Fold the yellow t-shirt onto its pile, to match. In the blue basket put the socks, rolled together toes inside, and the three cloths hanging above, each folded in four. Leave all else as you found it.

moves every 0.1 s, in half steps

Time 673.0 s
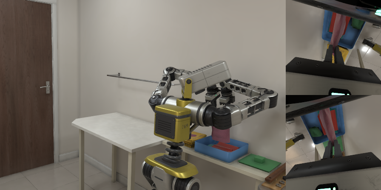C509 R644589654524594523568466565007e671551583 L626589673524594524433534435008e550532694

hold
hold
hold
R500500500500500500500
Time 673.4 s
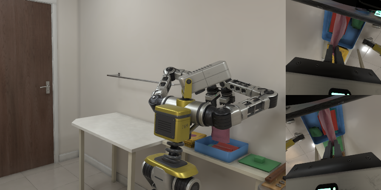C509 R645589654524594523568466565007e671551583 L626589673524594524433534435008e550532694

L500500500
hold
hold
R501502492496500504507 L500502494496500504507
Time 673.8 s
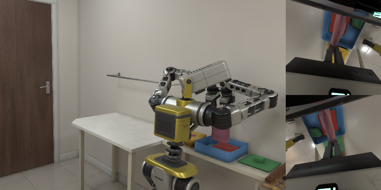C509 R645589654524594523568467565007e671551583 L626589673524594524432534435008e550532694

R499506484493500508504 L501506486493500508504
R499512480489500511500 L501512482489502511500
R500520478487502513500 L501518484487502515500
R501526484485502515500 L501526490485502515500
